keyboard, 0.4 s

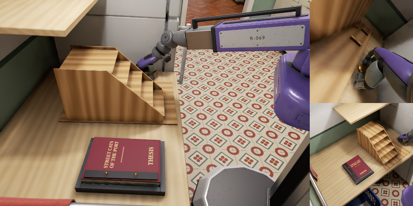R -26 579 920, 0 100 0, -100 0 -4, 14, tips 17 25 104, 17 72 105, 6 36 86, -8 31 78, -18 32 70. Base. Camera 576, 3 62 79, 100 -4 0

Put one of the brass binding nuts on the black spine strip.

> x7 thumb -1 2 0 index 0 -5 0
